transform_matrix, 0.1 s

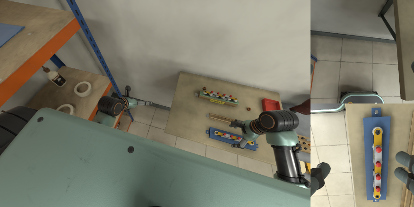R 349 -332 1032, 0 0 -100, 100 0 0, 85, tips 0 -51 146, 12 51 147, -12 51 147. L 393 204 1041, 60 -17 -78, -2 -98 20, 126, tips 0 75 145, 12 -74 147, -12 -74 147. Base. Camera 112 18 1633, 44 13 -89, 29 -96 0
right matrix: -0.001 1.000 -0.002 0.349 1.000 0.001 0.002 -0.332 0.002 -0.002 -1.000 1.032; gripper: 0.085; thumb: 0.000 -0.051 0.146; index: 0.012 0.051 0.147; middle: -0.012 0.051 0.147
left matrix: 0.800 -0.019 0.600 0.393 0.106 -0.980 -0.171 0.204 0.591 0.200 -0.782 1.041; gripper: 0.126; thumb: 0.000 0.075 0.145; index: 0.012 -0.074 0.147; middle: -0.012 -0.074 0.147
base: 0.000 0.000 0.000

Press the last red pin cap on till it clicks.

done
